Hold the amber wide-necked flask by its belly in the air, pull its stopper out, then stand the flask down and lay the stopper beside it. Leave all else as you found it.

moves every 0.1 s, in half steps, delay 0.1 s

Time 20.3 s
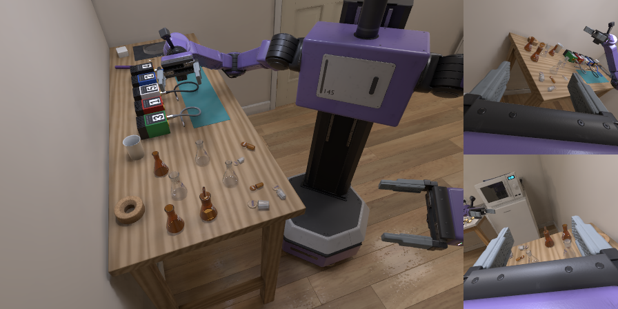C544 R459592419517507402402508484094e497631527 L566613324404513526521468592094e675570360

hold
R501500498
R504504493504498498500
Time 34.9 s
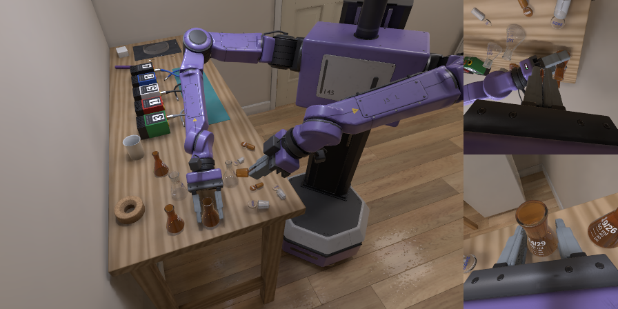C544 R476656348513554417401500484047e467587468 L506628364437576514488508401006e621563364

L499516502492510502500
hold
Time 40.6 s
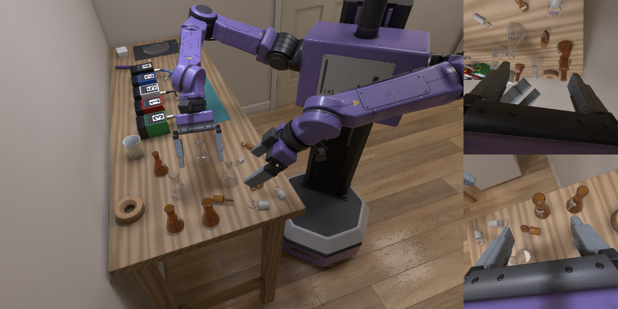C544 R473625372510577436401500485092e471575490 L505623364437577514479500402094e621562364

done
